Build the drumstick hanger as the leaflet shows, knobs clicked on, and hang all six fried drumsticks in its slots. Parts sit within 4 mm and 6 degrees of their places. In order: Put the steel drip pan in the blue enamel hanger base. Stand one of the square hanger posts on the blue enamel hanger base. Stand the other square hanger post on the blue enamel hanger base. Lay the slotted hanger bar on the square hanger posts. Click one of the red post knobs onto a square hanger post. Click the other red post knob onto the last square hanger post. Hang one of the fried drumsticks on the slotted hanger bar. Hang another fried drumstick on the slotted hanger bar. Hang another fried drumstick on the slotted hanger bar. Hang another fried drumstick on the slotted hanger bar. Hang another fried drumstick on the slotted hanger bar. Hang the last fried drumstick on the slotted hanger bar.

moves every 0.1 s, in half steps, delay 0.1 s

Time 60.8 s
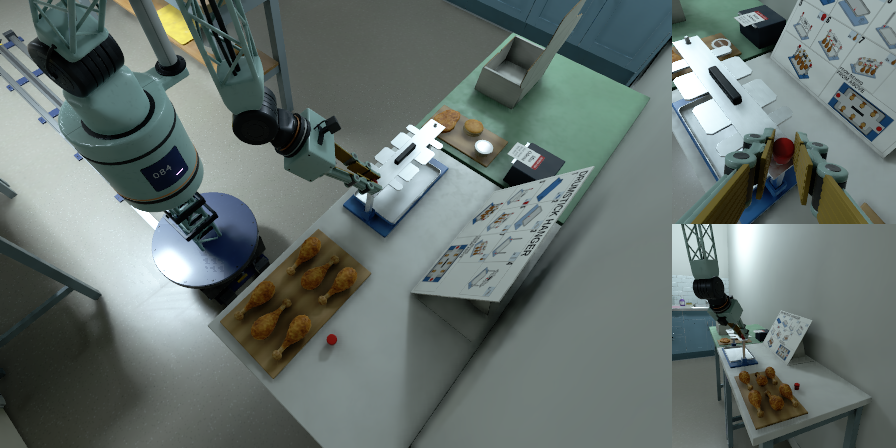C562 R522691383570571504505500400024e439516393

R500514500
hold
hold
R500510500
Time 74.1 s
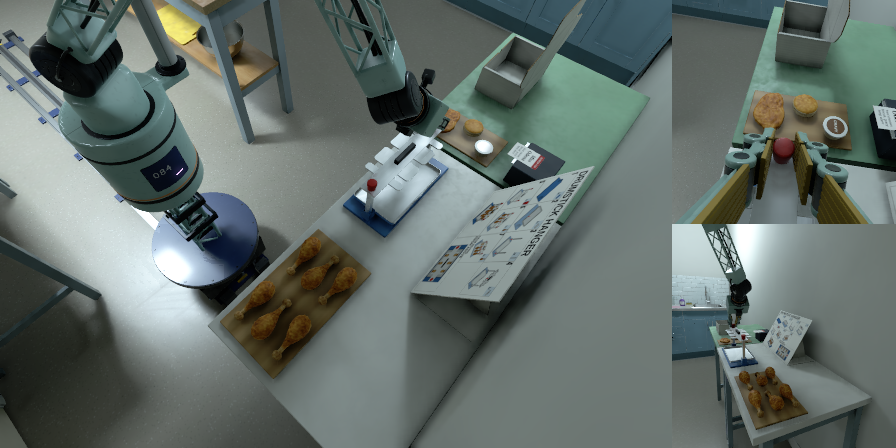C562 R569691434547571552575499434024e465533408

hold
R500500500
hold
hold
R500500500500500500521
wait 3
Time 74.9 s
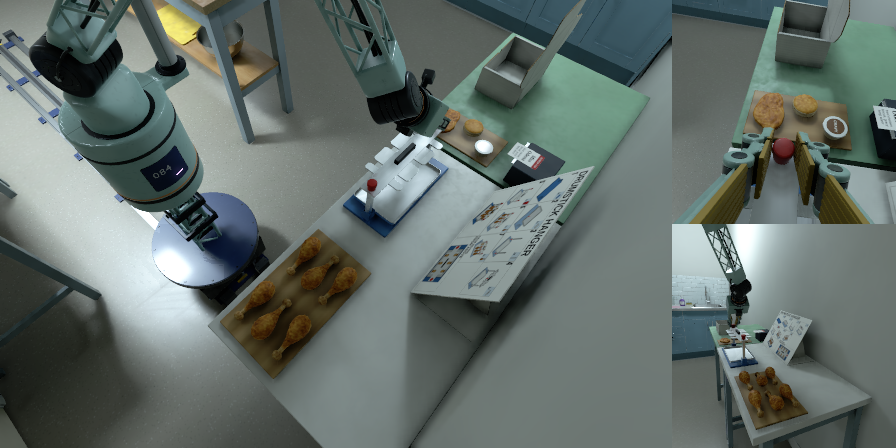C562 R569691434547571552575498434033e465533408

hold
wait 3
R496486495
R491468490
R480448474497494497500
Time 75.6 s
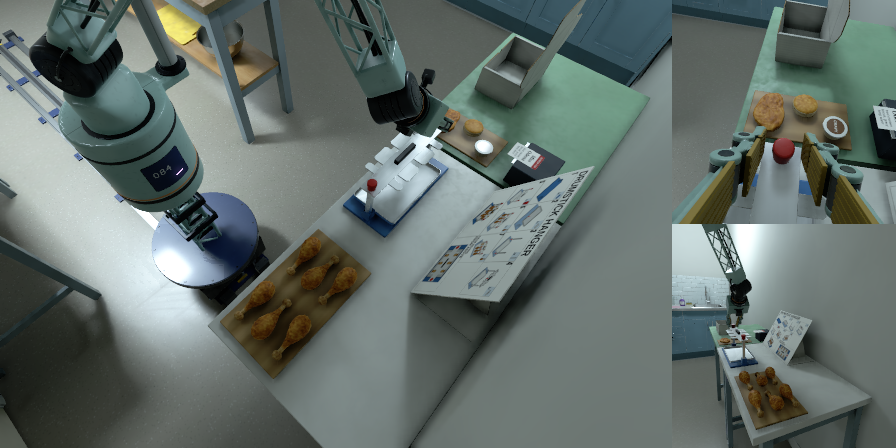C562 R569690434547571552575498434045e465532408

R471442463493488491500
R463446450488480487500
R459458445485474484500
R461472443482472482500
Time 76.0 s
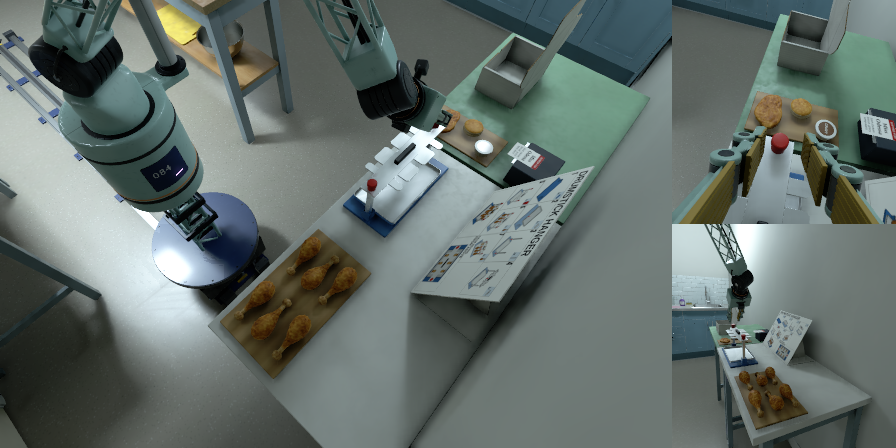C562 R563678427548571552580490440045e456524405

R458482441482472480500
R459486443482472480500
R458492441482472482500
R458496441482470482500
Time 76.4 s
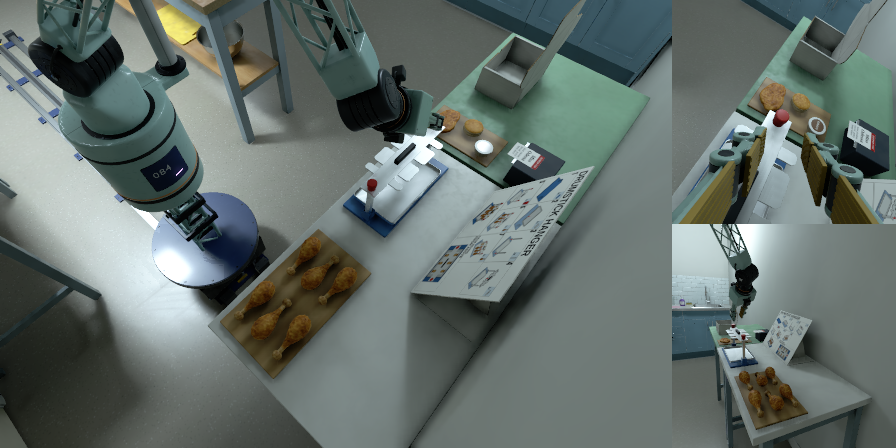C562 R555673414548570552587470460045e448520398

R458500441482470482508
R458502439482472480500
R458504441482472480500
R458504441482472482500
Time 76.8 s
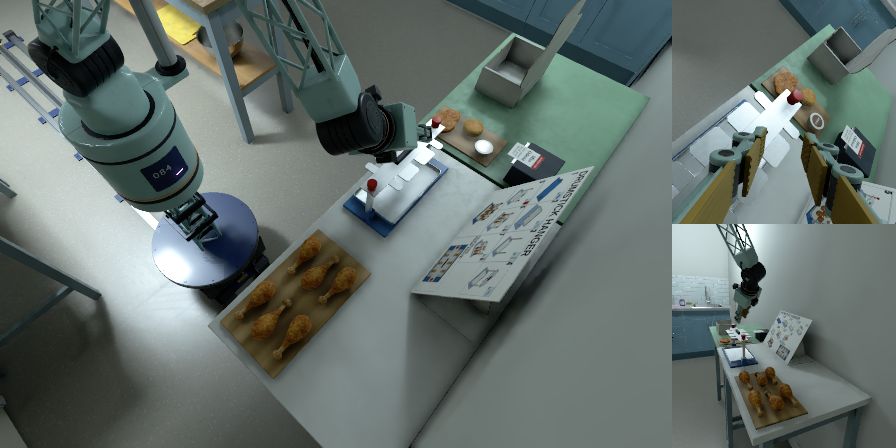C562 R546673401548570553587453484048e443519390

R458506441482472482500
R458508441482472482500
R458510441480474481500
R459512443480474481500
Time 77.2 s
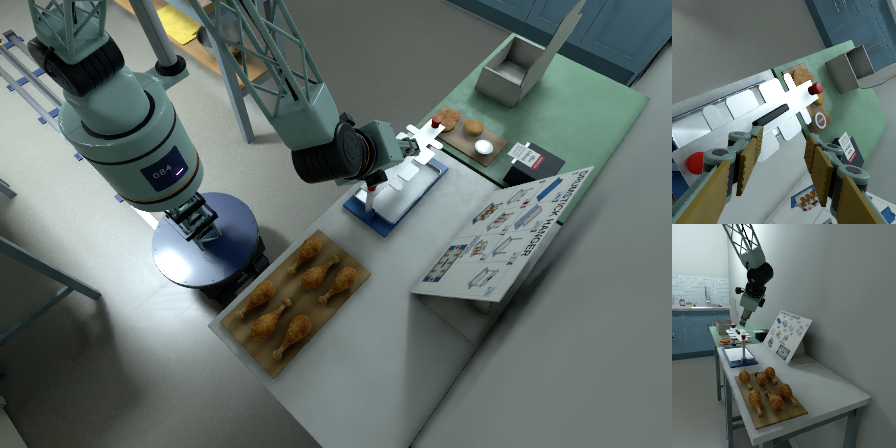C562 R537674388548569554579439508053e439520381

R457512444482472482500
R458514441482472482500
R458514441482474480500
R459514443482474480500
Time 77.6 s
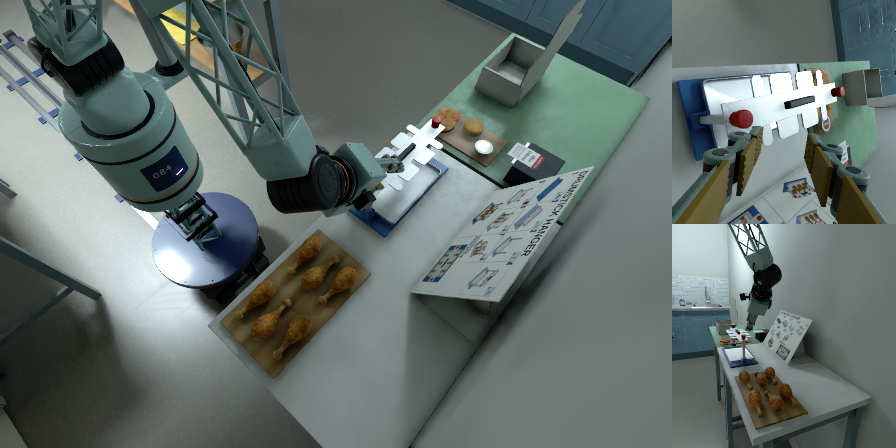C562 R528676376548569554565431532053e434522373

R458514441480472481500
R461514443480472483500
R459514445482474482500
R458516441482474480500
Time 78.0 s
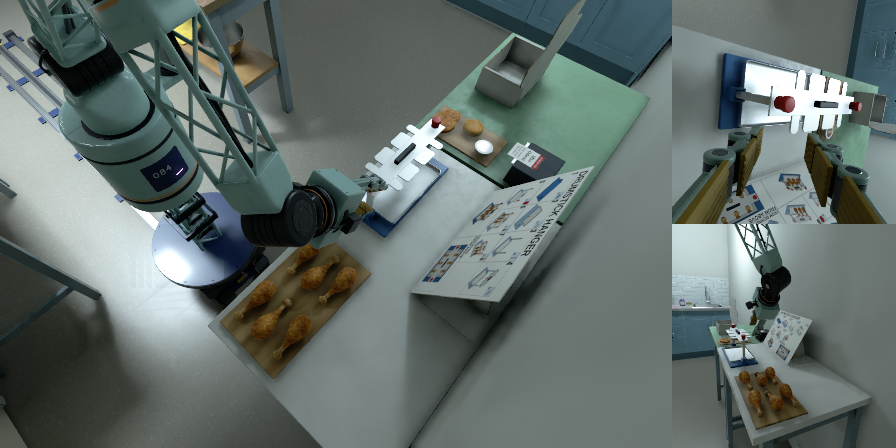C562 R519679363548569555544427553053e430524364

R458516441482474480500
R459514443480474481500
R459516443480474481500
R459518443482474480500
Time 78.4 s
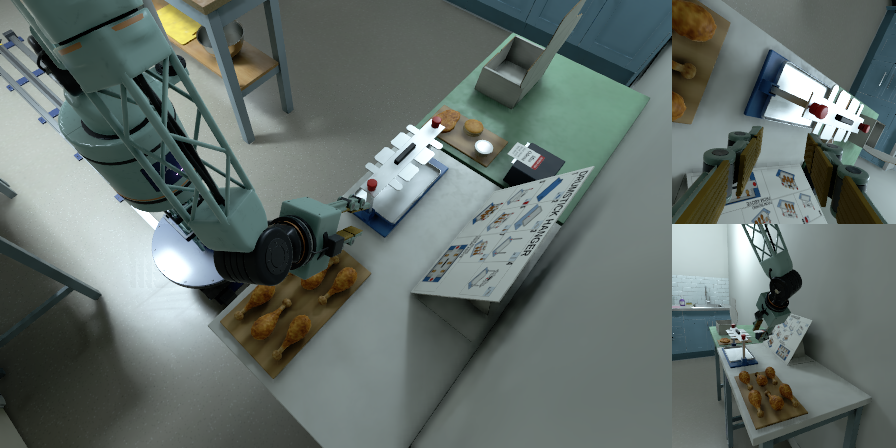C562 R510682350548568555521430569053e426527355

R459518443482474480500
R459518445480472481500
R461518445480474481500
R461522445482474480500
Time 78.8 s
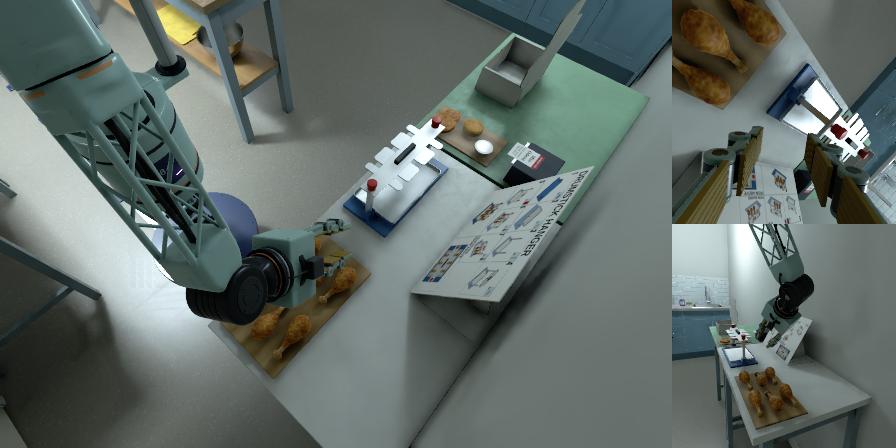C562 R502686338548568555495439579053e421531345

R459524443482474480500
R459524443482474480500
R462526447482474480500
R462528447480474481500
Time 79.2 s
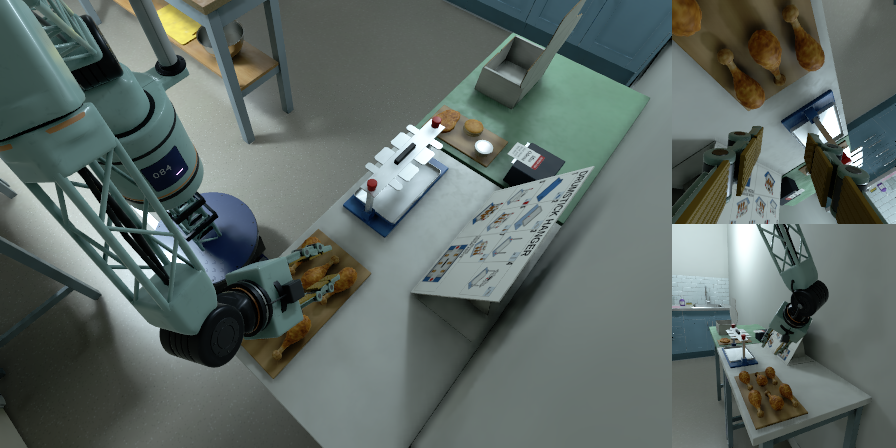C562 R493691326548568556470453583053e417537336

R462530447480474481500
R462532447482474480500
R462534448482474480500
R465538450481476478500
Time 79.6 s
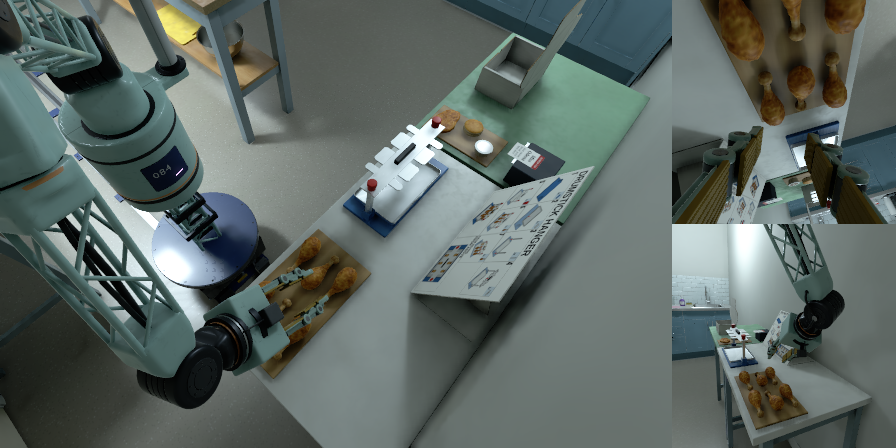C562 R485697314547568557447470579053e412544327

R466540454481476478500
R468546455482476480500
R471548458483480484500
R476552467487486489500
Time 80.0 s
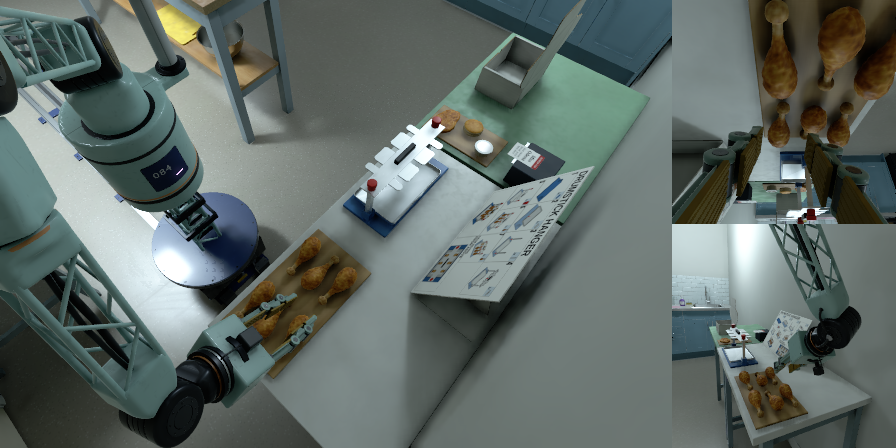C562 R478706303547567557429490570053e409553317

R483552478491490492500
R495542491494496495500
R502530499
R502512501
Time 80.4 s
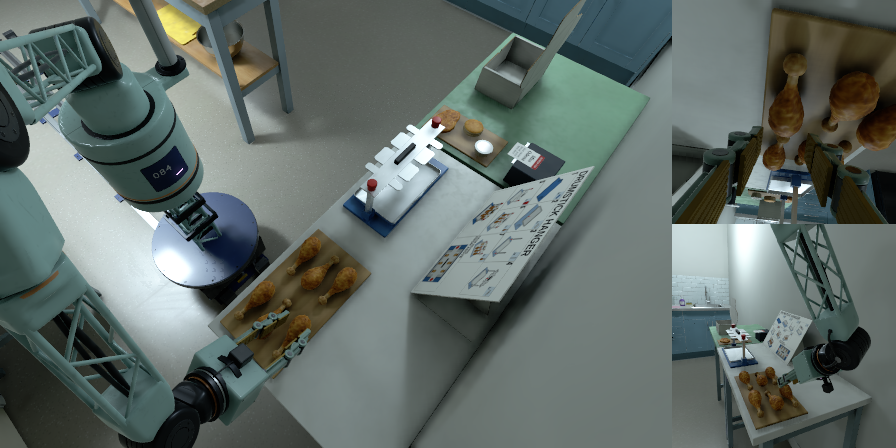C562 R475716298547567558423500564053e408562311

R500506500
hold
hold
R503512503
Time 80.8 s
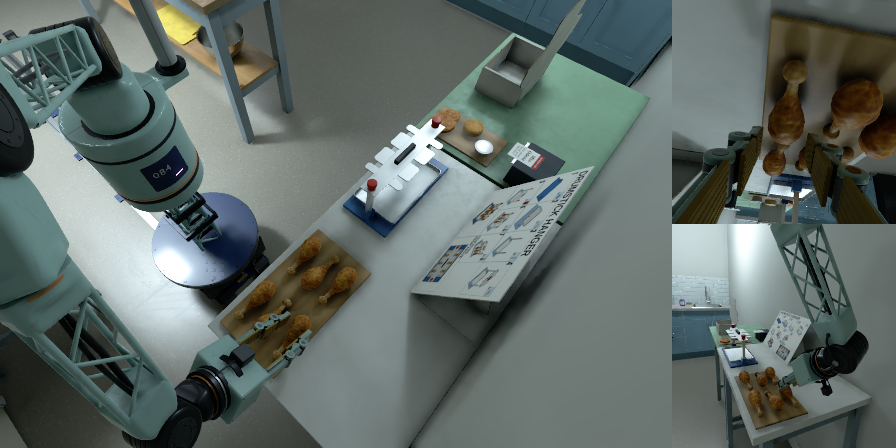C562 R475718298548567557423500564053e408563311

R505524509
R508536512
R510538512
R509532510
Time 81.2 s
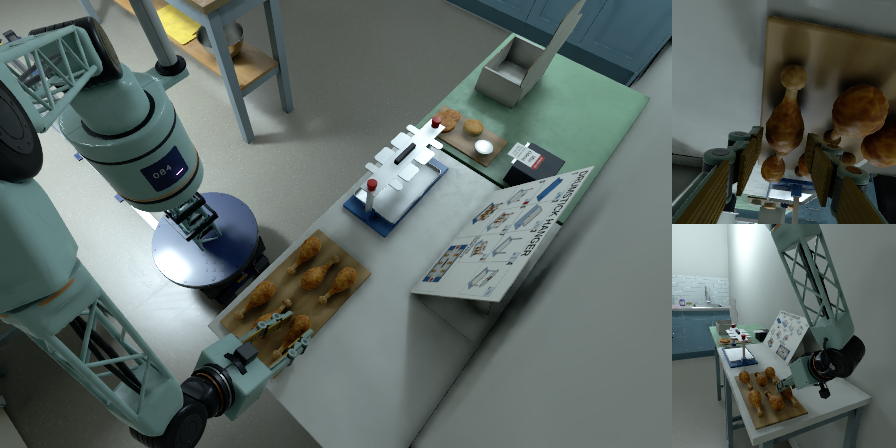C562 R476722300547567557423500564053e410566310

R507522509498500501500
hold
hold
R499500498
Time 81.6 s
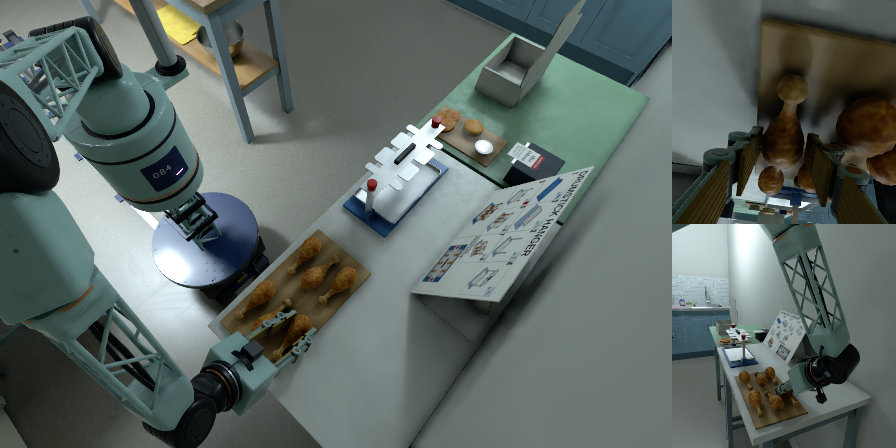C562 R477727302547568557423500564053e412569309

R500500500500500500486
hold
R500500500
hold
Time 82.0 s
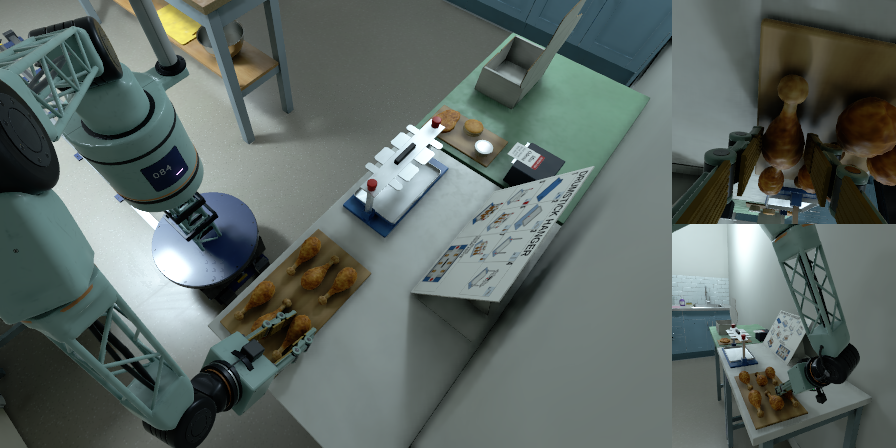C562 R477727302547568557423500564045e412569309

hold
hold
R500486500500500500490
R501468504498498501490
